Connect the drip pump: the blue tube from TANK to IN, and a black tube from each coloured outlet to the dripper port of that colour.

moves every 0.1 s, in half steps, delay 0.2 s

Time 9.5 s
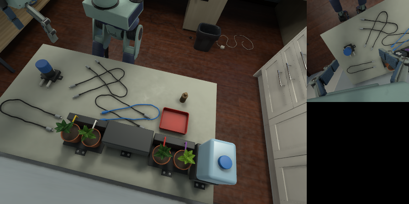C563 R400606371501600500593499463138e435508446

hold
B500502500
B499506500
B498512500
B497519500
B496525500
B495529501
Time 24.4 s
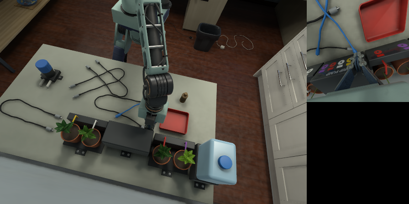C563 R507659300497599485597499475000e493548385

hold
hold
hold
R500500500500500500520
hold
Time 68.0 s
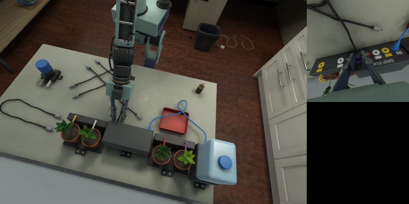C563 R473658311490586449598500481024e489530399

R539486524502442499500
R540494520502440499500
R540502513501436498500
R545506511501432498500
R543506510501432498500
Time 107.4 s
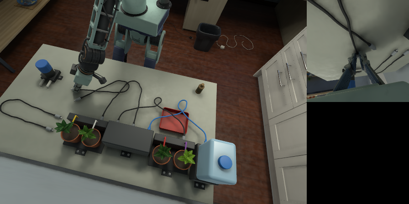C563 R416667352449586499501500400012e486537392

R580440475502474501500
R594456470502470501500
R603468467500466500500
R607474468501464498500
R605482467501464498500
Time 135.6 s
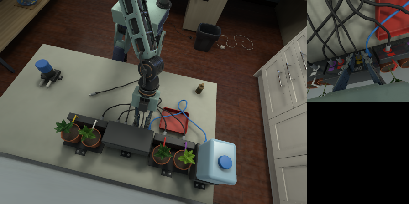C563 R498660303491591459597500477024e476539391

R465458544499518502500
R440468558498530501500
R419482564498536501500
R410492568498542501503e503464540
R404498566498544501500e500474531
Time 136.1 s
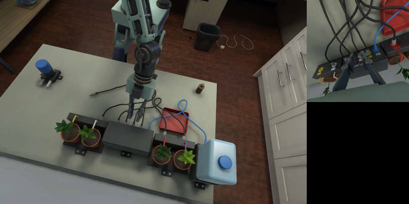C563 R489652314483590460592500461024e477529399

R402502566499544504503e501478525
R405502564499544504500e502484521
R405502563499544504500e499488516
R403504564499544504500e494492513
R406506561498542506500e492496508
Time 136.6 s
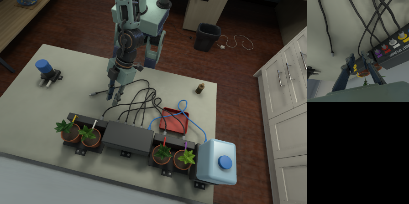C563 R463652333467589468569499428028e478522408

R418510556498538506503e492500500
R431514547499532504500e494504492
R454520531501522502500
R475522516501512502500
R490512506
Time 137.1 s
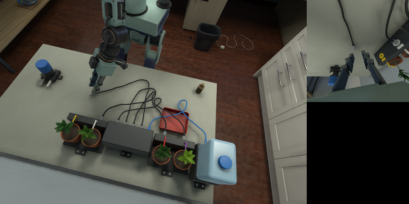C563 R440654347455587480540499408031e476520410

R499504502
hold
hold
hold
R502514499
R504530499499502502500
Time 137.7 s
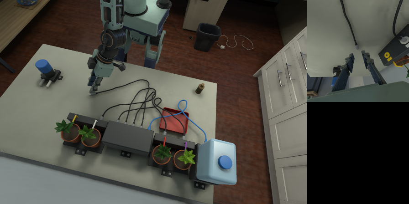C563 R438657349453586482537500407031e476522407

R504542499
R504546499
R500538500
R500526500
R500512500
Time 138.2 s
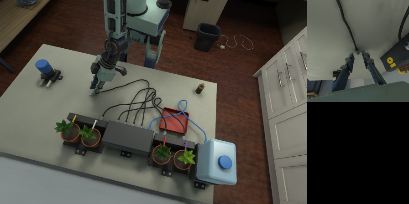C563 R439665349452586482536500407031e479527401

hold
hold
R502500501500500500469
hold
R500500500
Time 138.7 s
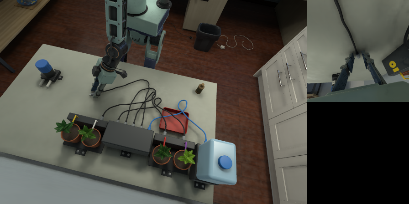C563 R439669348452586482536500407031e480530398

hold
hold
hold
hold
hold
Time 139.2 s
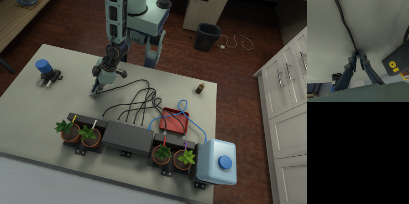C563 R439669348452586482536500407013e480530398

hold
hold
R500478500500498500500
R501456496500492500500
R501446490501474498500
R501452482501458498500
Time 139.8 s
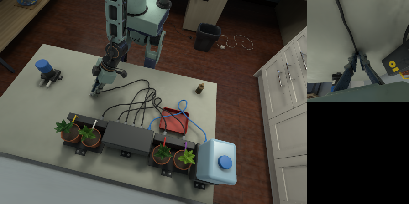C563 R439667348452586481537500407012e480528400

R503466476500448500500
R503480474500444500500e484484527
R503492474501442498500e468490518
R503500476501444498500e446496516
R503502474501444498500
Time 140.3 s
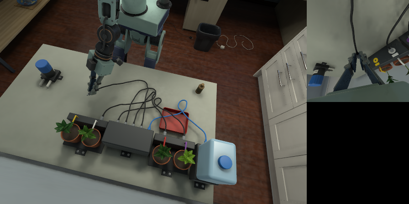C563 R440656343463586465570500428012e476520410

R501502467501444498500
R495510459501452498500
R492520454498464499500
R489518457498482499500
R487510465
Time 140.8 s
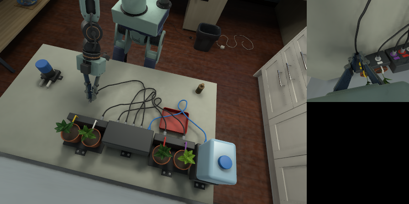C563 R440657335486587453596500471012e458522413

R493504481500498500500
hold
R500500500
hold
hold
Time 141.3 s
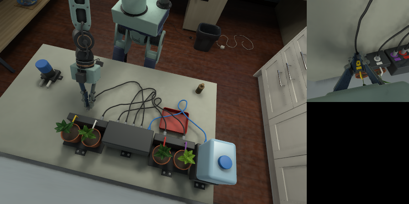C563 R437660327490587451598500480012e453527409

hold
R489500495
R479500488498500501500
R481500480
R488500478
R494500477
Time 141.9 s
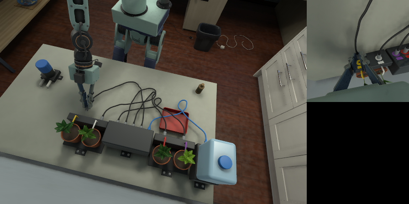C563 R435660326490586451598500480012e452527409

R497500481
R497498482
R495498480
R494498477498500501500
R491496473493502502500
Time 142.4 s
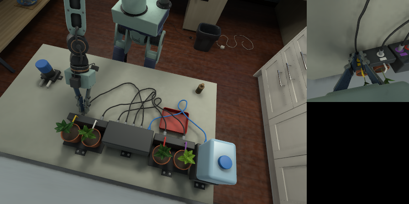C563 R433660320490586450598500480012e454529405

R487494465493502504500
R485492458493500504500
R483490458490500506500
R482490453488502507500
R482490453
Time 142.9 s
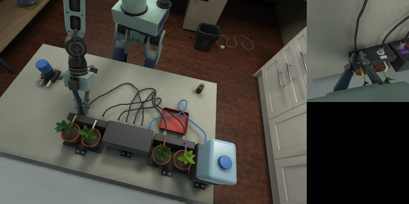C563 R433660318490586450598500480012e456531403

R483492456
R489496474493500504500
R494498490498500501500
R497500495
R497500497
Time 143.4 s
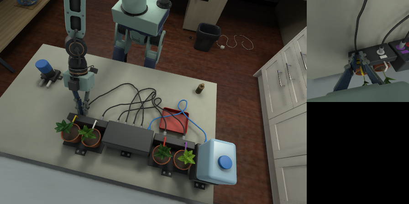C563 R433660318490586450598500480012e456531403

R497500495500500500500
hold
hold
hold
R499502502
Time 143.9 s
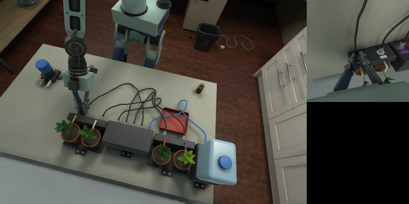C563 R433659318490586451598500480012e456530403

R501502504500500500500
R500502506
hold
hold
R501502504502500499512
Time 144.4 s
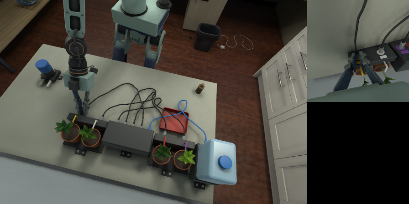C563 R433660318490586450598500480012e455530404

hold
R499500502
hold
hold
hold
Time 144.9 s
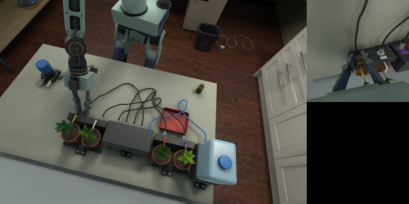C563 R433660318490586451598500480024e456530403

R507482510
R520462524499500502500
R550456537498500501500
R580460541498500499503
R599472540
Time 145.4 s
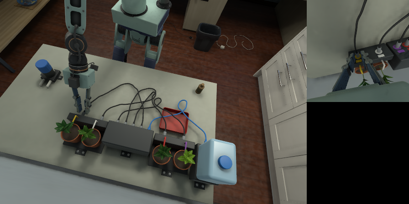C563 R435656321490586450598500480025e459527406

R614482537498500501505
R617490535e564476522
R615492535498498499500e578480520
R619492534e579484522
R615492533500500500503e580488525
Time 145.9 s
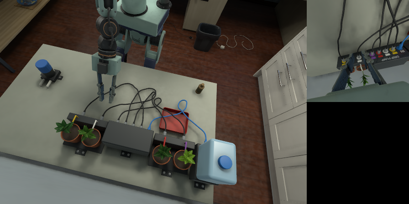C563 R462648331489585448598500480030e473517416

R615492533e583492530
R616492531502498501500
R609490527
R601492524504498499500
R601494526509498498504
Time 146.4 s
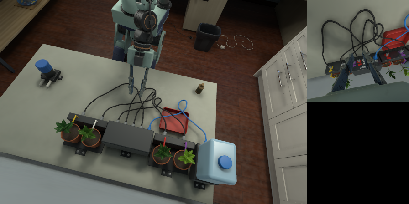C563 R494646340490585448598500481033e495513424

R610492529511498497500
R618492531514500496500
R618492531516500496500
R618492529518498497504
R618492529518498495500
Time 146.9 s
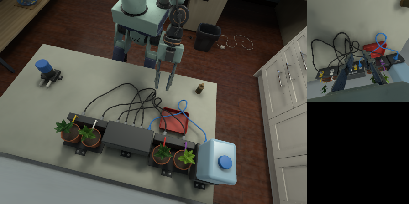C563 R524643348491589455598501482037e501513426

R617492529518500495500
R618492529518500495500
R612498530516498496503
R601504526513498497500e535534464
R578510520511500497500e530532469
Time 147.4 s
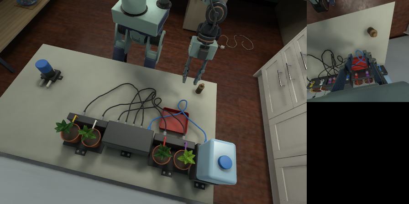C563 R556641356494595471598500483041e508519419

R545518511507500496500
R521516506
R508508502501500498500
hold
R499500498
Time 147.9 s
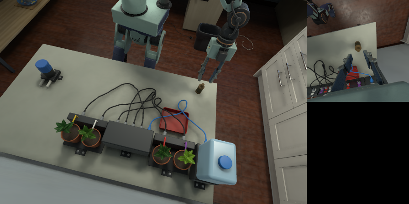C563 R574644361496598479599500484044e515526413

hold
hold
hold
R501512498
R502526499
R504538499
